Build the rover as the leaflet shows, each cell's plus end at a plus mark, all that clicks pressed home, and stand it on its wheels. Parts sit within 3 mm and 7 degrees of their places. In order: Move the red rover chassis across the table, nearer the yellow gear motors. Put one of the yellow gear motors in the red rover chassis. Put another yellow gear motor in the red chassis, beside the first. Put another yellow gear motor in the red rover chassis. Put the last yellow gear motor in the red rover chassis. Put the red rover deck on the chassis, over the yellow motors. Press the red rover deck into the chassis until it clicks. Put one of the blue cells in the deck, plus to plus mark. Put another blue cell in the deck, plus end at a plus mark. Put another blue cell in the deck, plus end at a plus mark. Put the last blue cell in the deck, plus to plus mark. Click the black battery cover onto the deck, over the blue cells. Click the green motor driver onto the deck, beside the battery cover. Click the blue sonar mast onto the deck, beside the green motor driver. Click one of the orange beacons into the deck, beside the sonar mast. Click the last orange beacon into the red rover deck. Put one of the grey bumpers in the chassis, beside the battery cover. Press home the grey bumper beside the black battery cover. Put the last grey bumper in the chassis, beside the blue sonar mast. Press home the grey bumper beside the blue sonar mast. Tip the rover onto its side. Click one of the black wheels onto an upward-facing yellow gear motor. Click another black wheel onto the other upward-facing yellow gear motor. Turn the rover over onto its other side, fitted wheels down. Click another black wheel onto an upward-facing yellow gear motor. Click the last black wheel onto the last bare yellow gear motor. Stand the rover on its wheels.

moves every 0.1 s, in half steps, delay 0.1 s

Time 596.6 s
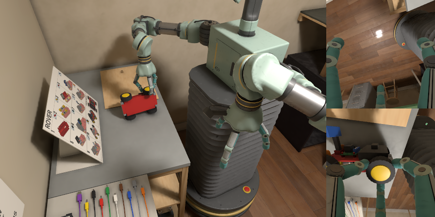C542 R473675480505599488599494486049t500467645i529515646m472516645e466625556 L543630355500600500459500591142t500582647i571459647m429459647e604598332

R502508499500500500500t500528488i465481480m534481481
Rt500510497i487493496m513493496
Rt500499500i501500500m499500500
Rt500498500i501501500m498500500
R501500502t500497500i502501500m498501500
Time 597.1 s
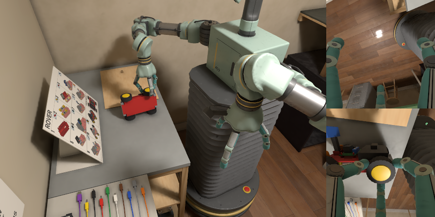C542 R473676480505599488599494486054t500465646i531517647m470518646e466626556 L543630355500600500459500591142t500582647i571459647m429459647e604598332

Rt500496500i503501500m497501500
Rt500495501i505503500m495502500
Ri504503500
Ri502502500
Rt500499500
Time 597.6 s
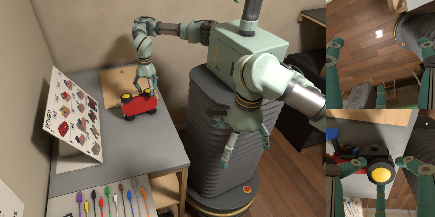C542 R473677479505599488599494486064t500460646i536520647m465520646e466626556 L543630355500600500459500591142t500582647i571459647m429459647e603598332

hold
Rt500499500
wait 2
R501474504
R501452504500498500500t500496500i504503500m496503500
R502432503500490503500t500493500i506504500m494504500
R504430499498474504500i505503500
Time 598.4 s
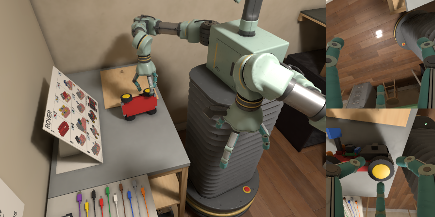C542 R473673480505599488599494486070t500457646i537521647m463521646e466625556 L543630355500600500459500591142t500582647i571459647m429459647e603598332

R505446497497440507500t500497500
R505466494495406511500
R505484494495382513500
R504492492494370516500
R506496491494366516500
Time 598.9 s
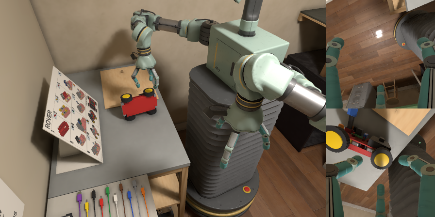C542 R473664479504599488593500536078t500453646i541523647m459524646e466617555 L543630355500600500459500591142t500582647i571459647m429459647e603598332

R506496491494364516500
R507498493494364516500
R507498493494364516500
R507500493494362516500
R507504493493368515500
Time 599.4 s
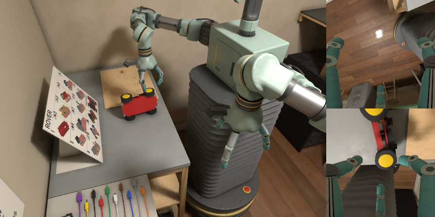C542 R474664477504599489518510598078t500453646i541523647m459524646e465612553 L543630355500600500459500591142t500582647i571459647m429459647e603598332

R507516493494390512500
R504526492496420508500e497496492
R504524495497452507500e497500492
hold
hold
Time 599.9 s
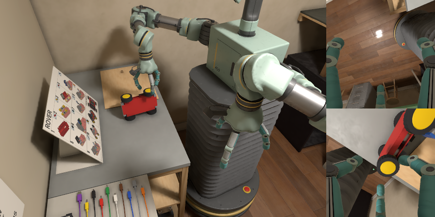C542 R475668475504599489466512593078t500453646i541523647m459524646e465611552 L543630355500600500459500591142t500582647i571459647m429459647e603598332

hold
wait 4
R501500504
hold
hold
R501498502
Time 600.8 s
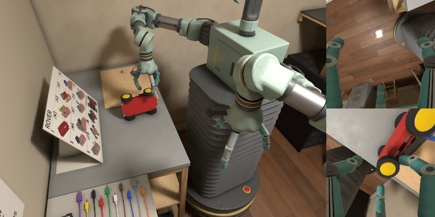C542 R475669475504599488464512592078t500453646i541523647m459524646e465611552 L543630355500600500459500591142t500582647i571459647m429459647e603598332

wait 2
R502516499
R503532498
R505542497
R505538497
R503526498
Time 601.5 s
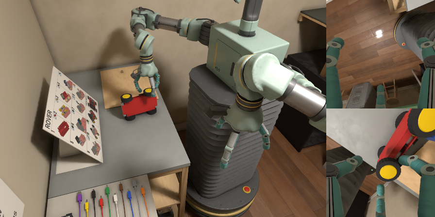C542 R475673474504599488464512592078t500453646i541523647m459524646e464614551 L543630355500600500459500591142t500582647i571459647m429459647e603598332

R503512500
hold
Rt500504500i496498500m503498500
Rt500511500i490494500m510494500
Rt500504500i495497500m505497500
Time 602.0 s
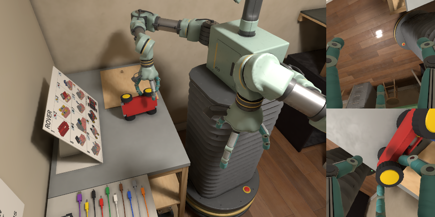C542 R475676474504599488464512592074t500455646i539522647m461523646e464615551 L543630355500600500459500591142t500582647i571459647m429459647e603598332

Rt500502500m501499500
Rt500501500i498499500m501500500
Rt500506499i493496498m506497499
Rt500510498i488494497m512494498
Rt500510498i487493497m513493497
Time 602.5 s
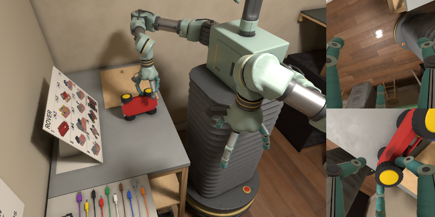C542 R475676474504599488464512592061t500463646i534518646m465519646e464615551 L543630355500600500459500591142t500582647i571459647m429459647e603598332

Rt500506499
hold
Rt500494502i498503501m503503501
Ri497504501m504503501
Rm505503501
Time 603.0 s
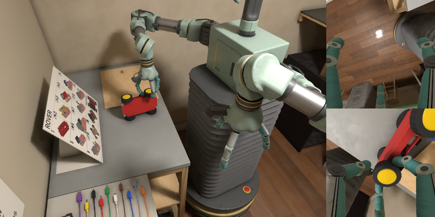C542 R475676474504599488464512592057t500467646i534517647m466517647e464615551 L543630355500600500459500591142t500582647i571459647m429459647e603598332

Ri495502500
Ri495501499m506500499
Ri494500499m507500499
hold
Ri493499499m508499499
R504500495503500500500i493499498
